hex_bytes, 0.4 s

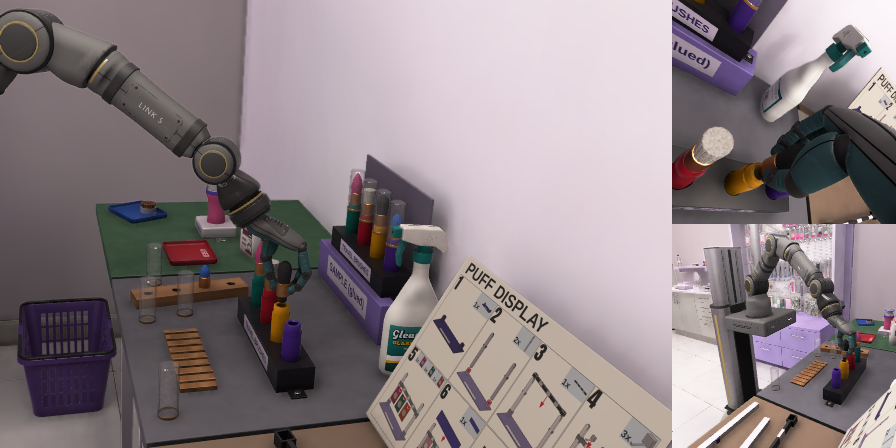R -38 492 1152, 2 100 0, 99 -2 -15, 14, tips 12 26 104, 18 52 105, 3 53 105. Base. Camera 623, 3 32 95, 100 -9 0

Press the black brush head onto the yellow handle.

7FE7FB89F800800800FFF800800800800800800800800800800800800
